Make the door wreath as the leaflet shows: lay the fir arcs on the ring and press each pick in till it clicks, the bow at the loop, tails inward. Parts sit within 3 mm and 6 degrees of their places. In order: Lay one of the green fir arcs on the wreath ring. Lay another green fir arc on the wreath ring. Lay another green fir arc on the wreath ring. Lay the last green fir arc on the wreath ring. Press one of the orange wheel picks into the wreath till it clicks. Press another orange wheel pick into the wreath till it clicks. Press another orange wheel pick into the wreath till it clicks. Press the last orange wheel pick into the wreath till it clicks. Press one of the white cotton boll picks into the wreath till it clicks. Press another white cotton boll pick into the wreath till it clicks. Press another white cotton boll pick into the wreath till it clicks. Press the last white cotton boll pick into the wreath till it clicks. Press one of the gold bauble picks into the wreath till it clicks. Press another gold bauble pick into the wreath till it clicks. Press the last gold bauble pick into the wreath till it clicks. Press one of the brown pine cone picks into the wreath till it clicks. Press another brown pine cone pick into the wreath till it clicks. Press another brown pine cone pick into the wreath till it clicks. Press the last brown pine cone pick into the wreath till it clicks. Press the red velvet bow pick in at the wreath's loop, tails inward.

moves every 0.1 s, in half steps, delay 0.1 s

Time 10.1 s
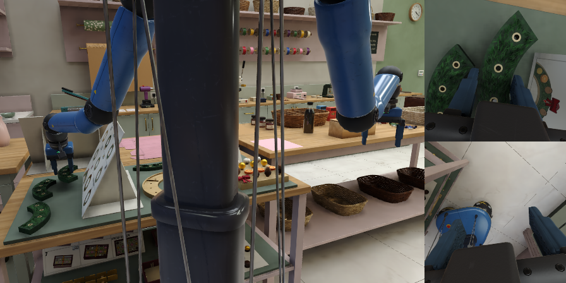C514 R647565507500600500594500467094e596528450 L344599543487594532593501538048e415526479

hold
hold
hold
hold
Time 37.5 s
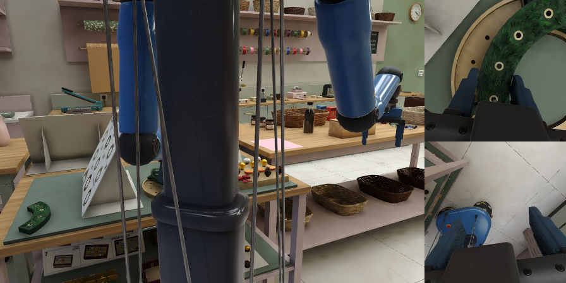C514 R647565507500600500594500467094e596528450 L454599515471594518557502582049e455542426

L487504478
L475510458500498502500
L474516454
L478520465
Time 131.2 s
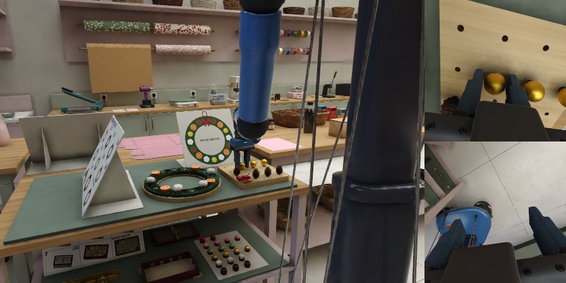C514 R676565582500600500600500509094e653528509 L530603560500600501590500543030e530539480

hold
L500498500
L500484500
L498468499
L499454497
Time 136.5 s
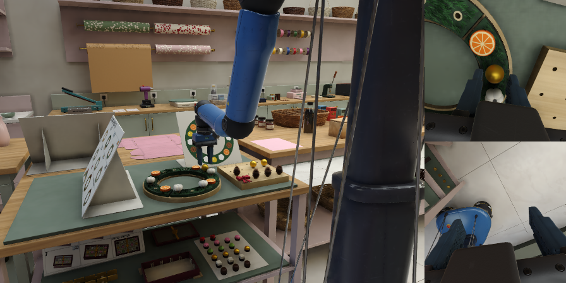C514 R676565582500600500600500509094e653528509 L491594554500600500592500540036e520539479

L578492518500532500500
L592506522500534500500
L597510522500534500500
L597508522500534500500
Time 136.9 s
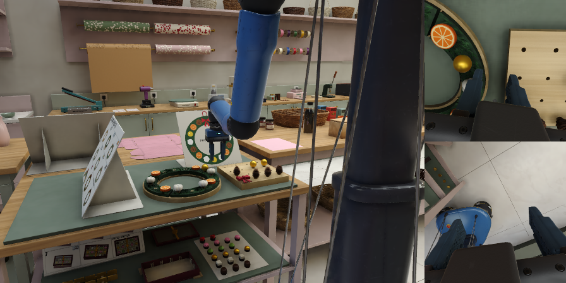C514 R676565582500600500600500509094e653528509 L506592557499600500598501520036e524539479

L595504521501534498500
L595500521501536498500
L595496521500534500500
L591496521500532500500
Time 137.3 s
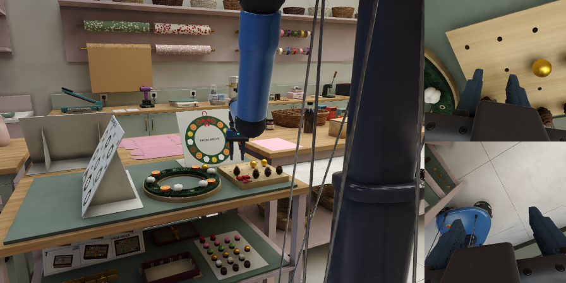C514 R676565582500600500600500509094e653528509 L527593562499600500600501493036e529539482

L568506516499524497500
L541516509499514497500
L518512504
hold
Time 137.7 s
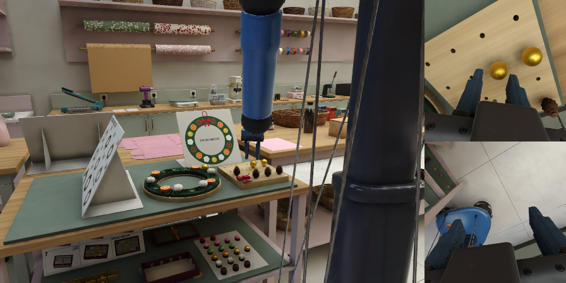C514 R676565582500600500600500509094e653528509 L542595566500600500597500475036e534537486

hold
L499500497500500500500
L501504498
L500520500
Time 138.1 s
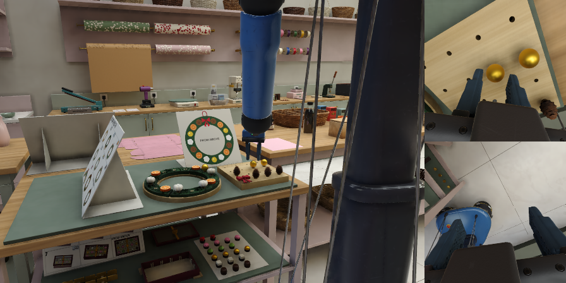C514 R676565582500600500600500509094e653528509 L543595566500600500597500475036e534537486

L500536500500502500500
L500534500
L500522500
hold
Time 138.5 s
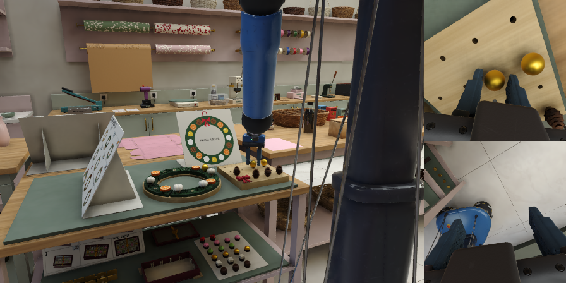C514 R676565582500600500600500509094e653528509 L543602566500600500597500474036e534537487

hold
L499500497500500500464
hold
L500500500
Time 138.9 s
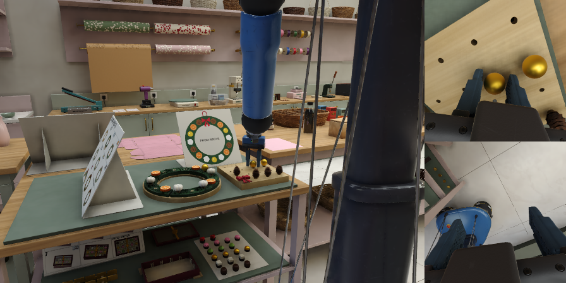C514 R676565582500600500600500509094e653528509 L543603566500600500597500474036e534537487

hold
L500496500
L500484500
L500468500
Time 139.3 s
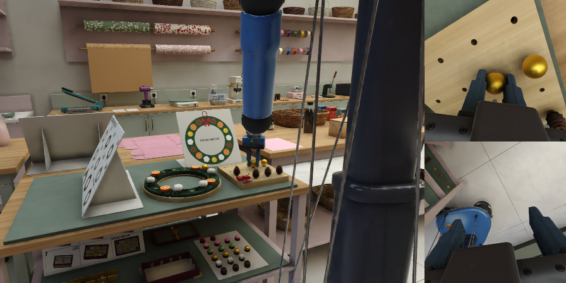C514 R676565582500600500600500509094e653528509 L543602566500600500597500474028e534537487

L500454500
L495446497
L466452483
L432464470
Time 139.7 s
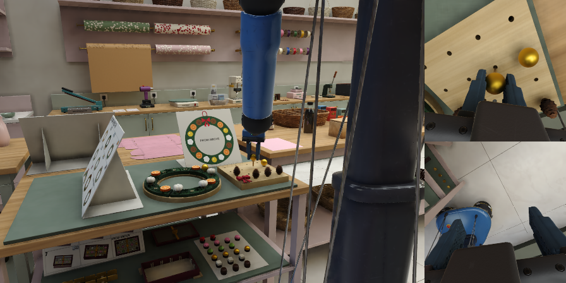C514 R676565582500600500600500509094e653528509 L543593566500600500597500474028e534537486

L411476461
L399486459
L396494459
L397496462497502501500
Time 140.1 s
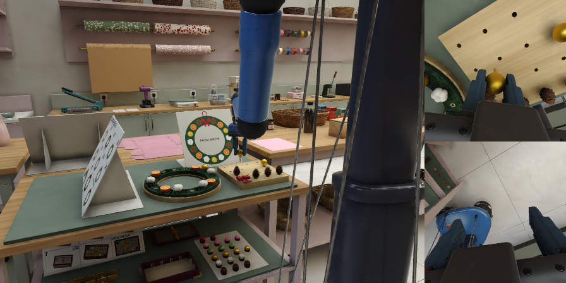C514 R676565582500600500600500509094e653528509 L525588558500600500597500474028e529540479

L397496462
L396496464
L394498465
L393498467
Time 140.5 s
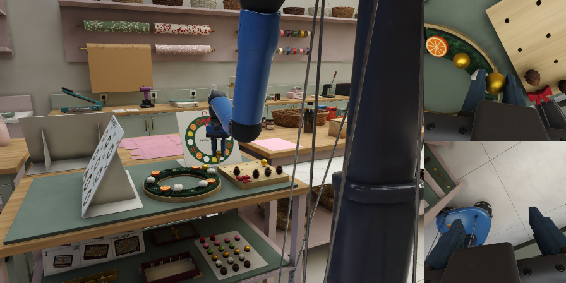C514 R676565582500600500600500509094e653528509 L502587550501600499596499473028e523541474

L393498467
L392500469
L391500470
L392500473
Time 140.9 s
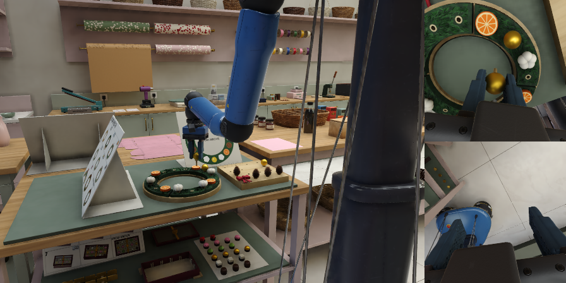C514 R676565582500600500600500509094e653528509 L479587542501600499596499473028e517540474

L392500473502502501500
L392502473
L393504476501500503500
L398508479
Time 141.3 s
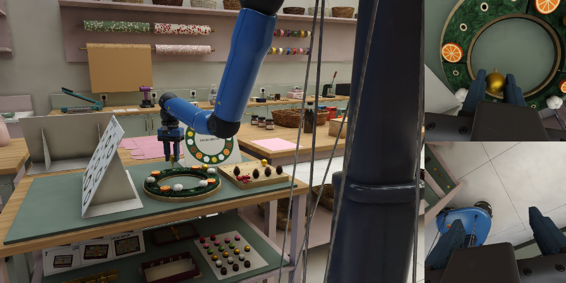C514 R676565582500600500600500509094e653528509 L455587536501600500596499472028e507537477

L421514484
L445518490
L474512496
hold
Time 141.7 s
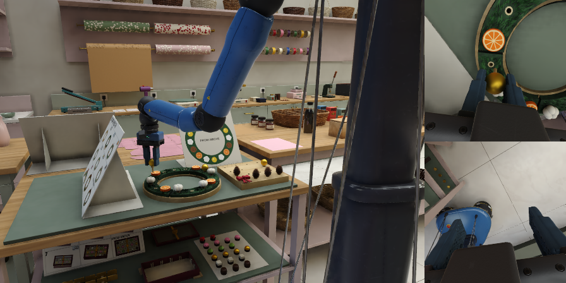C514 R676565582500600500600500509094e653528509 L436590532500600500596500473028e496532480

hold
hold
L500500500
hold
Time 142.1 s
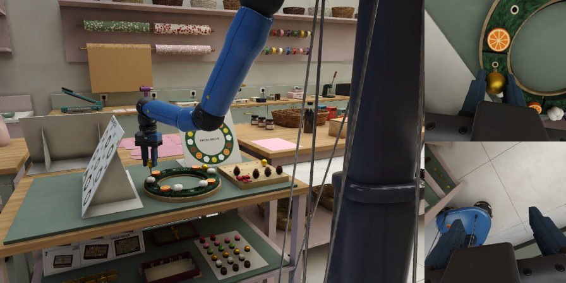C514 R676565582500600500600500509094e653528509 L436590533500600500596500473028e496532480

L498506499
L497514493
L498522492503500499500
L500528496
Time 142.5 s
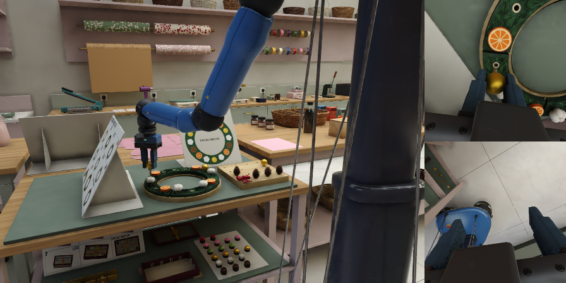C514 R676565582500600500600500509094e653528509 L436593532500600500596500473028e496533480

L501532498
L500532500
L500530500
L500526500
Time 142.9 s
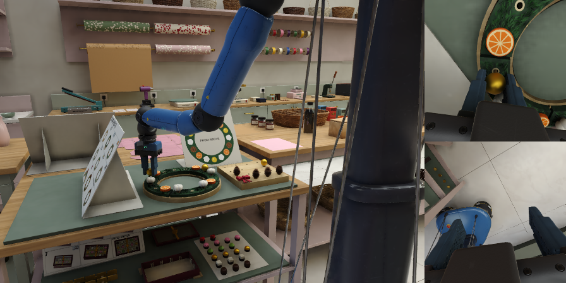C514 R676565582500600500600500509094e653528509 L436600532500600501596500473028e496533479

L500522500
L500520500
L500522500
hold
